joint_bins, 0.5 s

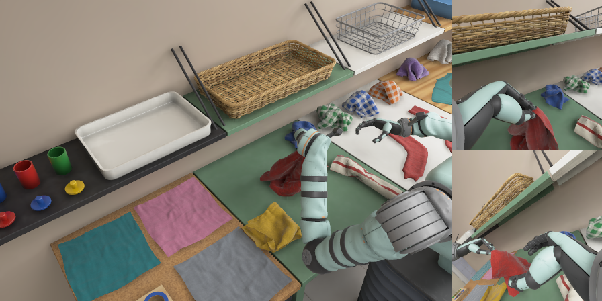R joints 7 52 -16 120 107 -26 39, 434 -151 211, 1 99 -17, 100 -1 0, 54, tips 13 6 104, 18 73 105, 4 73 105. L joints 34 13 -15 119 54 -98 79, 506 38 224, 9 -59 -80, -99 0 -11, 0, tips 12 -35 104, 19 -40 105, 4 -37 103. Torso joints 238. Base. Camera -145 796 1028, 64 -42 -65, -58 -81 -4

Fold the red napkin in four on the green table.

128 128 128 128 128 128 128 173 128 128 128 128 128 128 128 128 128 139 136 143 156 173 116 175 0 128 128 128 128 128 128 128 128 128 128 128 128 128
